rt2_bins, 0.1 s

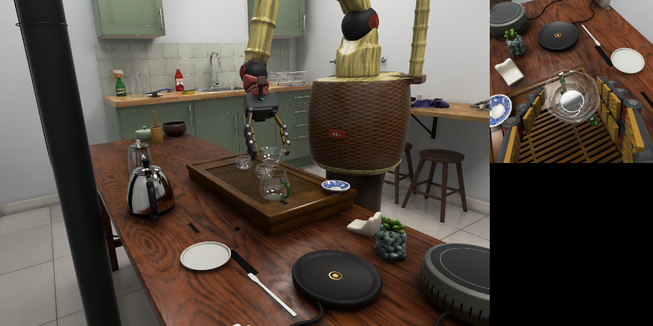R 622 -2 927, 50 54 -67, 73 -68 0, 74. Base. Camera 1308 469 1144, -74 -60 -29, -62 78 -4

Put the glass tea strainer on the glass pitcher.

0 130 131 124 128 128 128 123 128 128 128
